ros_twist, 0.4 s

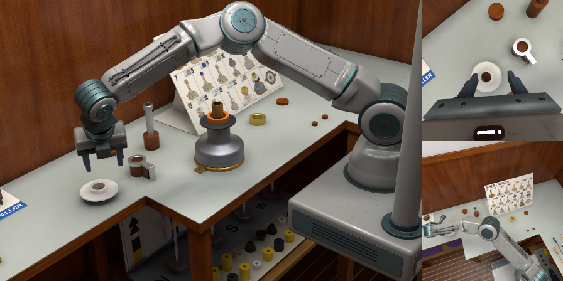R 545 434 90, 34 -22 -91, -54 -84 0, 63. Base. Camera -462 1132 806, 60 -64 -49, -74 -67 -4

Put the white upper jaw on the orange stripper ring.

twist: {linear: {x: 0.019, y: 0.033, z: -0.053}, angular: {x: 0.00, y: 0.00, z: 0.00}}
gripper: {position: 0.063}
cmd_vel: {linear: {x: 0.000, y: 0.000}, angular: {z: 0.000}}
